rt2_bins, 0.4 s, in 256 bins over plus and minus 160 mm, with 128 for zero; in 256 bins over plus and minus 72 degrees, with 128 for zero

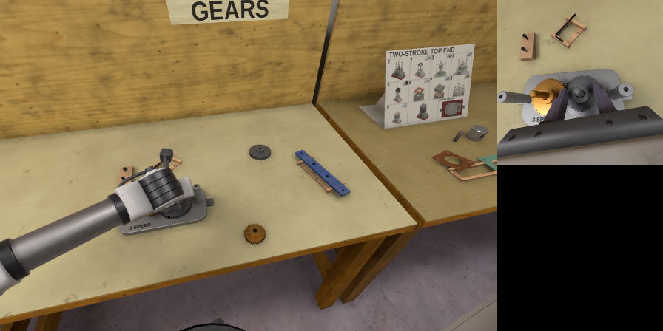R 705 2 63, 63 -2 -78, -3 -100 0, 46. Base. Camera 246 -32 555, 67 -28 -68, -39 -92 0

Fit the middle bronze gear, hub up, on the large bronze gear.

0 107 106 161 127 132 139 128 128 128 128
